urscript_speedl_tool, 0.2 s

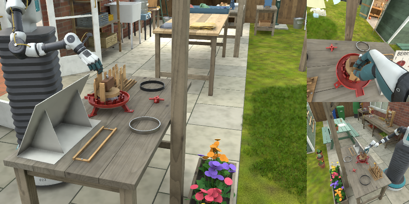R -312 532 1672, 29 92 24, 69 -3 -73, 2, tips 15 37 124, 24 54 126, 6 54 125, -10 42 58, -21 41 52. Base. Camera 1509, 0 40 92, 100 1 0

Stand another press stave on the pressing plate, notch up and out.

speedl(in_tool([0.005, 0.008, -0.004, -0.08, 0.01, 0.09]), a=5)
rq_move(254)
set_thumb([0.000, 0.000, 0.000])
set_index([0.000, 0.000, 0.000])
set_middle([0.000, 0.000, 0.000])
set_ring([0.000, 0.000, 0.000])
set_little([0.000, 0.000, 0.000])
set_base([0.000, 0.000, 0.00])
